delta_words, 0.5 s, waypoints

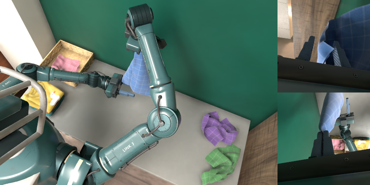R 28 660 554, 1 96 27, -34 26 -90, 2. L 20 941 529, 94 -9 -32, 32 0 95, 41. Base. Camera 1911, 4 88 48, 100 -5 0

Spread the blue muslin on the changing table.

R right 0 close 2 L left 6 close 33 B500500500
